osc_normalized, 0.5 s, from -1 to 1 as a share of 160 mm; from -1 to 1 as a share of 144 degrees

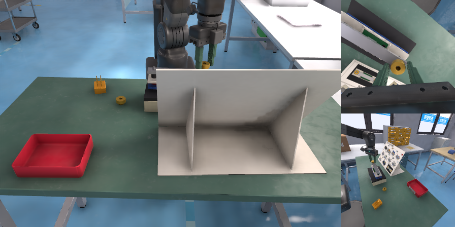R 467 59 150, 0 0 -100, -53 85 0, 41. Base. Camera 1195 -120 485, -81 8 -58, 9 100 1

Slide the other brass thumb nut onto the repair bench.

[0.000, -0.002, 0.000, -0.001, 0.001, -0.434, 0.25, 0.000, 0.000, 0.000]
